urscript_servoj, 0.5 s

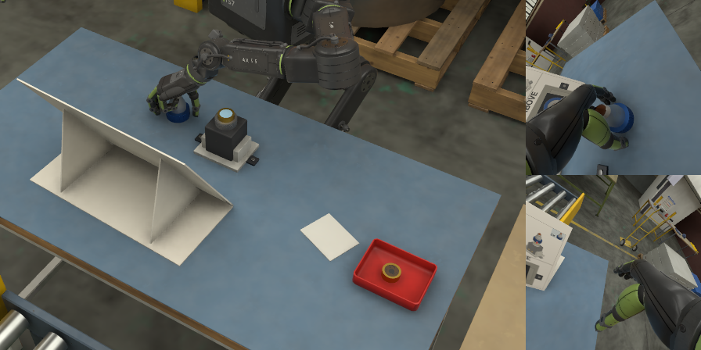R joints 120 28 -78 65 -99 95 -144, 581 -179 1192, 0 0 -100, 100 0 0, 96, tips 15 -12 123, 21 106 124, 4 106 125, -13 107 122, -28 104 102. L joints 113 46 -116 127 75 -41 37, 395 72 881, 0 0 -100, -61 79 0, 76, tips 15 -1 124, 24 -92 125, 6 -93 125, -10 -40 66, -21 -39 60. Torso joints 318. Base. Camera 1202 1122 2069, -50 -46 -73, -70 71 2
servoj([2.0880, 0.4899, -1.3662, 1.1412, -1.7346, 1.6538, -2.5078]) # right
rq_move(0) # right
set_thumb([0.015, -0.012, 0.123]) # right
set_index([0.021, 0.106, 0.124]) # right
set_middle([0.004, 0.106, 0.125]) # right
set_ring([-0.013, 0.107, 0.122]) # right
set_little([-0.028, 0.104, 0.102]) # right
servoj([1.9700, 0.7997, -2.0287, 2.2244, 1.3058, -0.7105, 0.6496]) # left
rq_move(52) # left
set_thumb([0.015, -0.001, 0.124]) # left
set_index([0.024, -0.092, 0.125]) # left
set_middle([0.006, -0.093, 0.125]) # left
set_ring([-0.010, -0.040, 0.066]) # left
set_little([-0.021, -0.039, 0.060]) # left
set_torso([0.318])
set_base([0.000, 0.000, 0.0000])

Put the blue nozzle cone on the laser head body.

servoj([1.9620, 0.8004, -2.0308, 2.2257, 1.2890, -0.7085, 0.6575]) # left
rq_move(112) # left
set_thumb([0.015, -0.012, 0.124]) # left
set_index([0.024, -0.080, 0.125]) # left
set_middle([0.006, -0.081, 0.125]) # left
set_ring([-0.010, -0.041, 0.066]) # left
set_little([-0.021, -0.039, 0.059]) # left
set_base([0.000, 0.000, -0.0001])
